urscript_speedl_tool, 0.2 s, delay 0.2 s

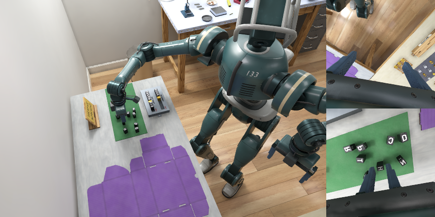R -240 975 759, 0 100 0, 22 0 -97, 26. L 387 790 383, 0 100 0, 66 0 -75, 110. Base. Camera 1031, -3 77 64, 100 4 0

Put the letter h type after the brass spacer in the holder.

speedl(in_tool([0.001, -0.002, 0.049, 0.00, 0.00, -0.03]), a=5) # right
rq_move(195) # right
speedl(in_tool([0.000, 0.000, 0.000, 0.00, 0.00, 0.00]), a=5) # left
rq_move(0) # left
set_base([0.000, 0.000, 0.00])
